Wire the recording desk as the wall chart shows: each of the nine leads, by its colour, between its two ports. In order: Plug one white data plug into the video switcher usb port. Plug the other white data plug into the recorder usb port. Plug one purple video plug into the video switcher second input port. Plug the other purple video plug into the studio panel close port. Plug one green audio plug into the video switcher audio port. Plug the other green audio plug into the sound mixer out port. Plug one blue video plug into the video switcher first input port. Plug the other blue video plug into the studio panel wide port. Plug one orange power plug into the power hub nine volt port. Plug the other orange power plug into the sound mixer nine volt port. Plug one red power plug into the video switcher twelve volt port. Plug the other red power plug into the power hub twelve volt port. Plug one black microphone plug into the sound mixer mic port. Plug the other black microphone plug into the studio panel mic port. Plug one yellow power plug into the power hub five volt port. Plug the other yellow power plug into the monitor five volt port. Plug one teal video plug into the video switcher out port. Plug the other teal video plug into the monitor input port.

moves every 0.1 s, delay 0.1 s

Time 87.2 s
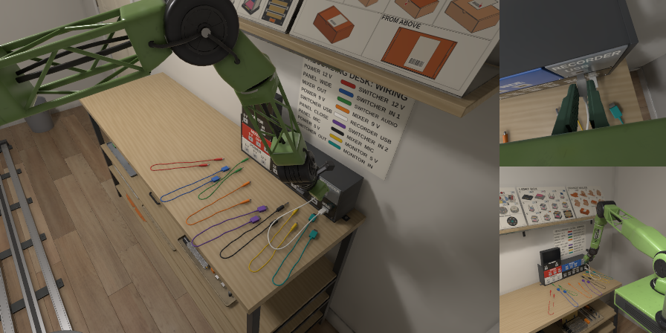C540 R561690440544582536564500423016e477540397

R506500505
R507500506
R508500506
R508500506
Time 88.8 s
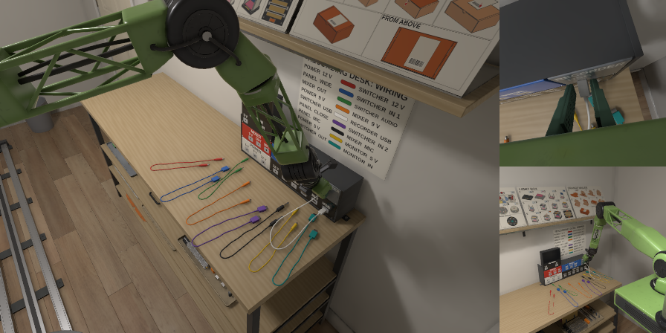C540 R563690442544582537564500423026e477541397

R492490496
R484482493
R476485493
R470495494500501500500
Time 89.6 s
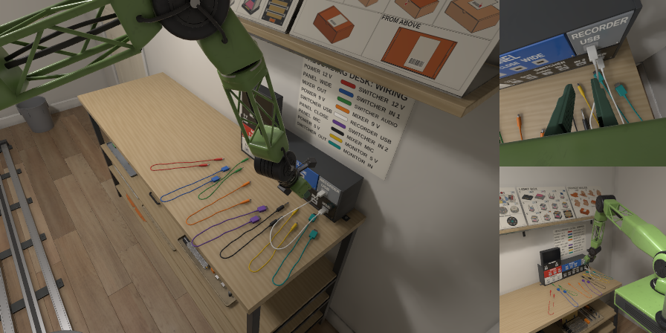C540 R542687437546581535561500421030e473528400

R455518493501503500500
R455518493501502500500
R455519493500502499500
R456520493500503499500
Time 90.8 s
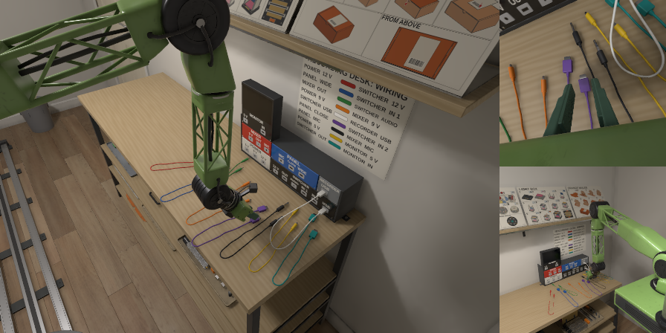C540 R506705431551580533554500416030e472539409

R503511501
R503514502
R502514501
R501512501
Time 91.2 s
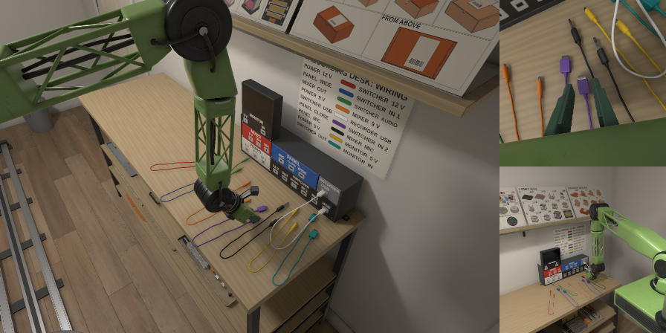C540 R507710432550580533554501416030e473545410

R501511500500501500500
R500507500
R500503500
R500503500500500500470
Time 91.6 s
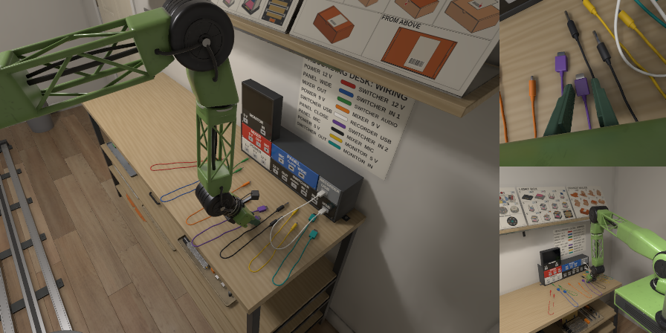C540 R507714432551580533554500416030e474548410

hold
hold
hold
hold
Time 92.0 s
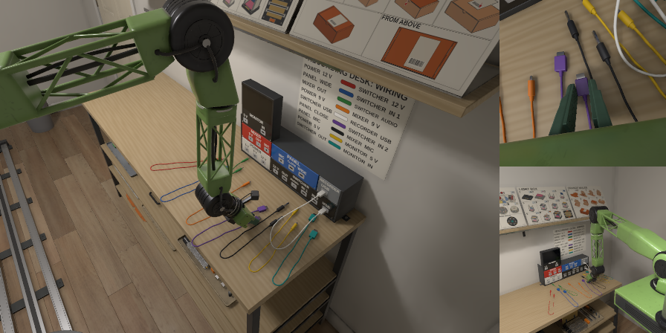C540 R507714431551579533554500416020e474548410

hold
R499499501
R499487501500499500500
R503475502
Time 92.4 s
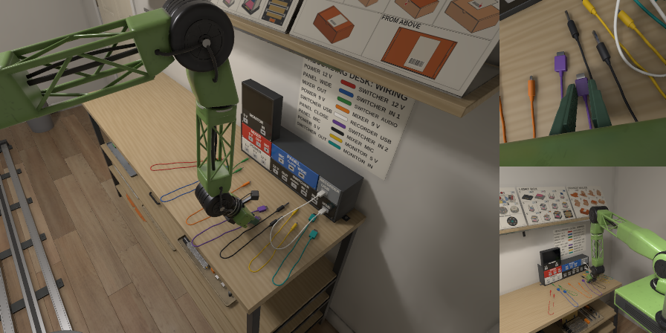C540 R507713432551580533554500416020e473546410

R519477508500498500500
R538487517500497501500
R546496520500496501500
R547497520500496500500
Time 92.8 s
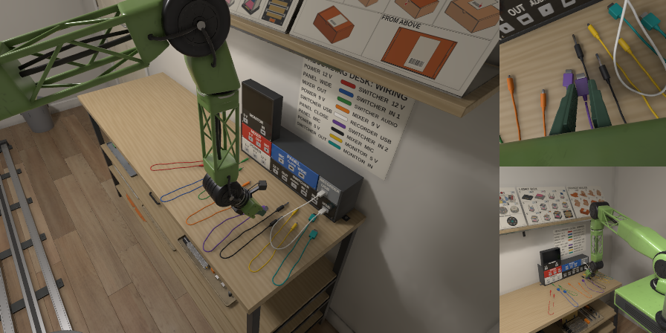C540 R518705437549580534557500418020e473540408

R548499519500497499500
R548501518500497499500
R548503511500496500500
R546504503500496500500
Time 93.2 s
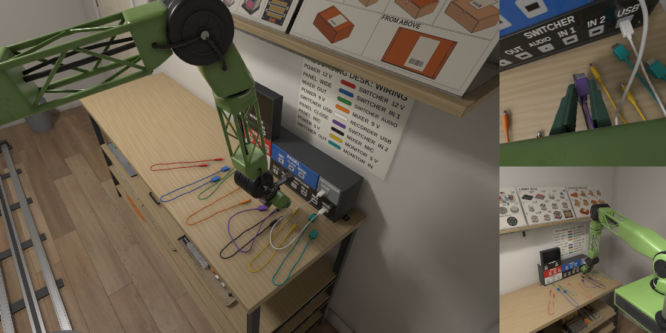C540 R539705445548580537561500421020e475546406

R537506497
R527506496501499499500
R514503497
hold
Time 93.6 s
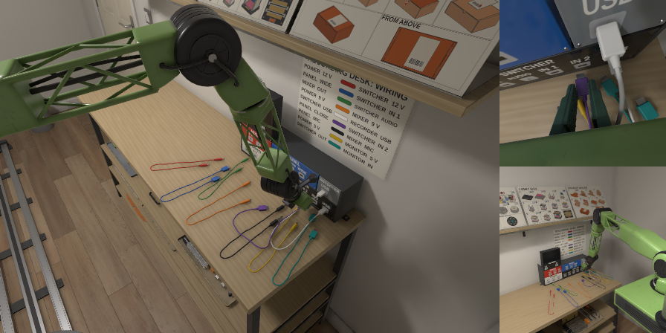C540 R554708444546580539564500423020e478553402

hold
hold
hold
R502500502
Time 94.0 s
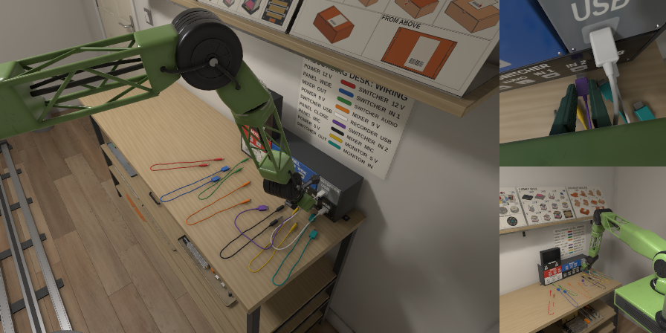C540 R555708444547579539564500423020e478553402

R504500504500501500500
R505500505
R506500505
R506500505
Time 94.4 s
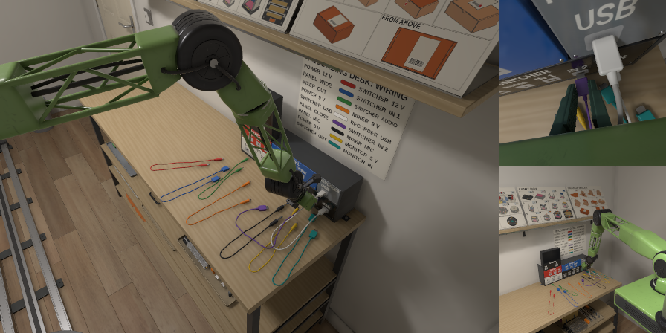C540 R556708446547580538563500422020e478554403

R506500505
R507500506
R507500506
R506500505
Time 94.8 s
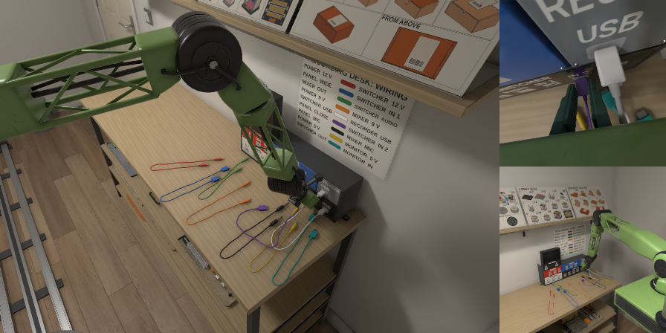C540 R558708447546580538563500422020e478555403

R504500503
R501500501
R499500499
R498500499
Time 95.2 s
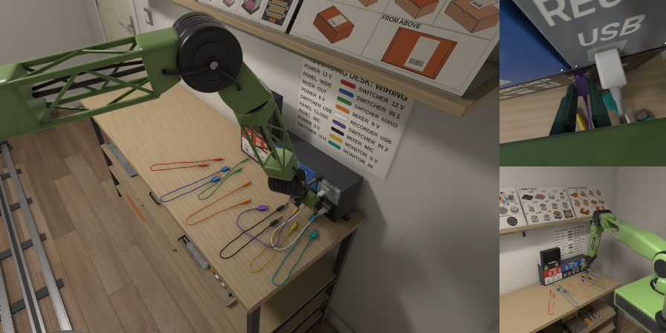C540 R558708447547580538563500422020e478555403

hold
hold
R498500499500499501510
hold
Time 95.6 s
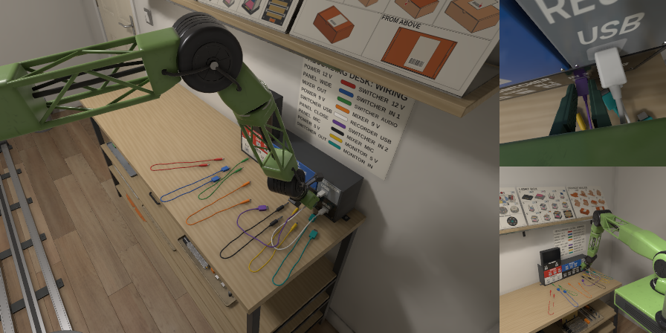C540 R558708447547579539563500423021e478555403

R498499499500500500500
hold
R496495499
R489486496500501500500
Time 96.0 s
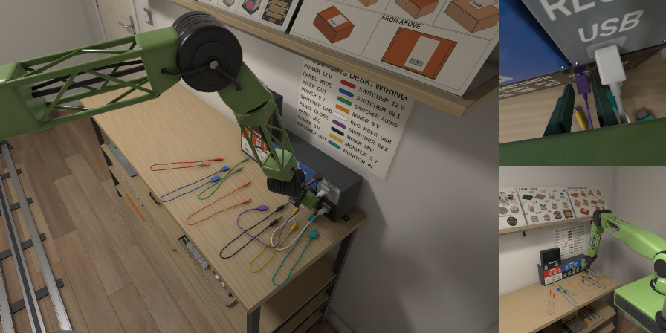C540 R557707447547579539563500423030e478554403

R481483498499503500500
R475489503499507501500
R473495507500510501500
R471498505500512501500
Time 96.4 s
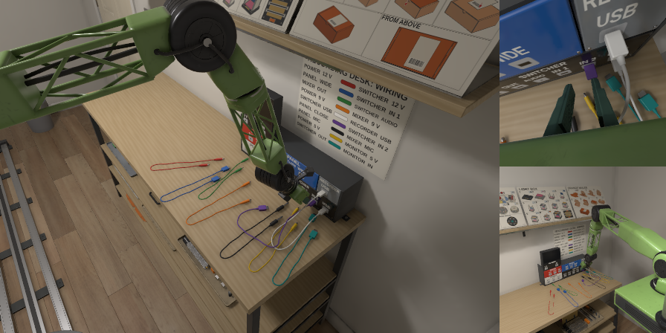C540 R547702448550580534556500417030e474544408

R468499503499514501500
R466501501499515501500
R462502498499516501500
R460502494499516501500
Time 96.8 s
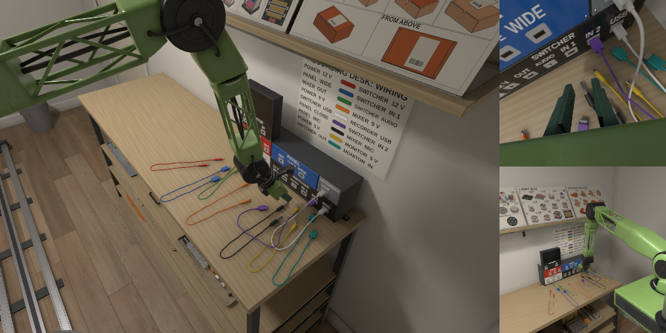C540 R531702447555581521535500406030e468540419

R459502493499516501500
R462504494499516501500
R472509496500513501500
R482511499500508501500
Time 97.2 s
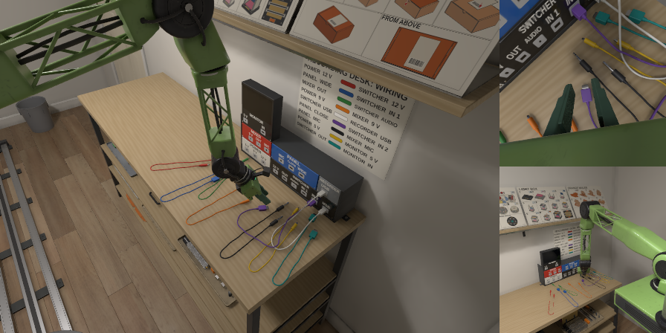C540 R515704445557581508513500401030e462538429

R492507499499504501500
hold
R500500501500500500500
hold
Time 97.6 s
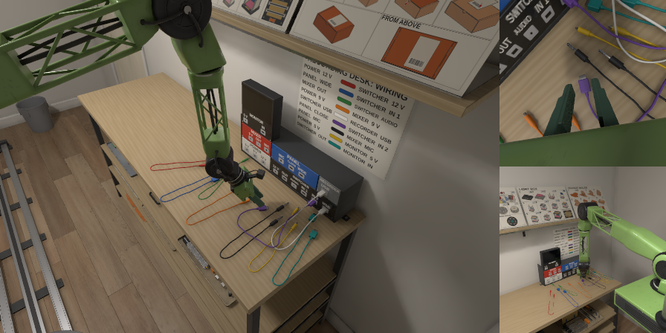C540 R513705445557582506510500400030e461539430

hold
hold
R502506500500499500500
R503512500500497500500
R504514500500497500500
